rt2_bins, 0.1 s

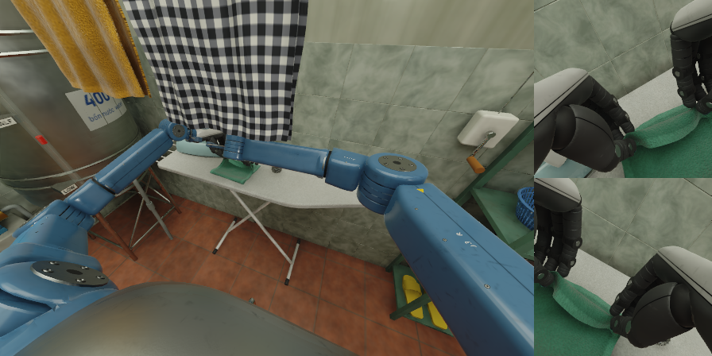R 765 383 955, 28 16 -95, 96 1 28, 0, tips 21 54 176, 30 73 178, 6 74 177, -18 70 173, -39 73 155. L 779 516 954, 24 -26 -94, -95 14 -28, 2, tips 21 -52 176, 30 -79 177, 5 -73 179, -18 -71 173, -39 -74 155. Camera 137 38 1464, 70 28 -66, 37 -93 0

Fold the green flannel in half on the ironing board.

0 133 127 121 127 128 127 255 128 128 128 128 128 128 128 128 128 128 128 128 128 128 128 132 127 121 128 128 128 255 128 128 128 128 128 128 128 128 128 128 128 128 128 128 128
